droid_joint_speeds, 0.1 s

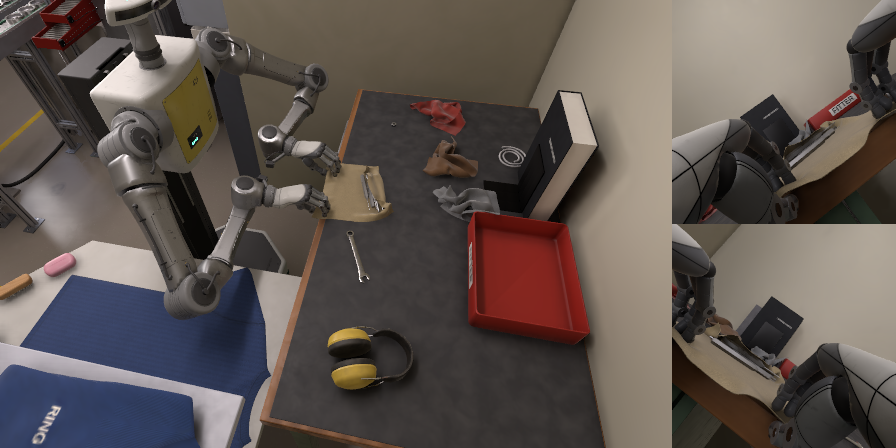R joints 34 46 -82 132 -40 -84 91, 512 -92 923, 65 10 -75, 74 11 66, 12, tips 17 39 133, 24 65 134, 6 69 135, -11 65 132. L joints 48 43 -98 131 -39 -96 102, 510 69 921, 68 -8 -73, -72 9 -69, 10, tips 17 -41 132, 24 -65 134, 6 -69 134, -11 -65 132. Torso joints 717. Base. Camera 727 -835 1820, -14 61 -78, 98 21 -1

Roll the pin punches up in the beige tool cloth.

[-0.01, -0.02, -0.02, 0.02, -0.06, -0.03, -0.03, 0.95, 0.001, 0.015, -0.005, 0.000, 0.000, 0.000, 0.000, -0.011, -0.002, 0.000, 0.000, 0.000, -0.01, 0.01, 0.01, 0.03, 0.00, -0.01, -0.01, 0.90, 0.000, 0.000, 0.000, 0.000, 0.000, 0.000, 0.000, 0.012, 0.001, 0.000, 0.000, 0.000, 0.000, 0.000, 0.000, 0.00]
